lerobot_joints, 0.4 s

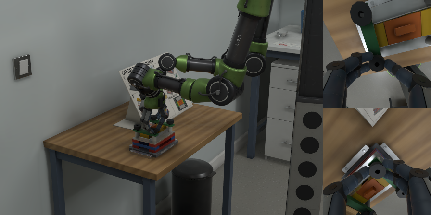R joints -14 1 96 14 -61 157, 507 -95 112, -4 -2 -100, -83 -55 5, 21, tips 0 -21 145, 12 18 146, -12 17 146. L joints -17 9 86 37 -106 75, 466 42 113, 3 2 -100, -62 -79 -4, 20, tips 0 20 144, 12 -15 145, -12 -18 146. Torso joints 822. Base. Camera -44 1783 848, 25 -91 -34, -96 -26 0
{"right_j1.pos": -13.7, "right_j2.pos": 0.5, "right_j3.pos": 95.7, "right_j4.pos": 14.1, "right_j5.pos": -61.3, "right_j6.pos": 157.2, "right_grip.pos": 17, "right_thumb_x.pos": 0.0, "right_thumb_y.pos": -20.9, "right_thumb_z.pos": 145.0, "right_index_x.pos": 11.5, "right_index_y.pos": 17.8, "right_index_z.pos": 146.2, "right_middle_x.pos": -11.5, "right_middle_y.pos": 17.2, "right_middle_z.pos": 146.3, "left_j1.pos": -16.9, "left_j2.pos": 8.6, "left_j3.pos": 86.2, "left_j4.pos": 36.8, "left_j5.pos": -106.0, "left_j6.pos": 75.2, "left_grip.pos": 16, "left_thumb_x.pos": 0.0, "left_thumb_y.pos": 20.2, "left_thumb_z.pos": 144.1, "left_index_x.pos": 11.5, "left_index_y.pos": -15.1, "left_index_z.pos": 145.2, "left_middle_x.pos": -11.5, "left_middle_y.pos": -18.0, "left_middle_z.pos": 146.0, "t1.pos": 822.3, "forward.pos": 0.0, "left.pos": 0.0, "turn_left.pos": 0.0}

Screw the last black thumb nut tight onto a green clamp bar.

{"right_j1.pos": -9.6, "right_j2.pos": 4.4, "right_j3.pos": 91.2, "right_j4.pos": 33.4, "right_j5.pos": -78.0, "right_j6.pos": 115.9, "right_grip.pos": 24, "right_thumb_x.pos": 0.0, "right_thumb_y.pos": -26.0, "right_thumb_z.pos": 145.3, "right_index_x.pos": 11.5, "right_index_y.pos": 22.9, "right_index_z.pos": 146.6, "right_middle_x.pos": -11.5, "right_middle_y.pos": 22.0, "right_middle_z.pos": 146.6, "left_j1.pos": -16.5, "left_j2.pos": 2.6, "left_j3.pos": 93.4, "left_j4.pos": 36.6, "left_j5.pos": -84.7, "left_j6.pos": 106.5, "left_grip.pos": 22, "left_thumb_x.pos": 0.0, "left_thumb_y.pos": 25.0, "left_thumb_z.pos": 144.4, "left_index_x.pos": 11.5, "left_index_y.pos": -19.8, "left_index_z.pos": 145.6, "left_middle_x.pos": -11.5, "left_middle_y.pos": -22.1, "left_middle_z.pos": 146.4, "t1.pos": 822.4, "forward.pos": 0.1, "left.pos": -0.1, "turn_left.pos": 0.0}
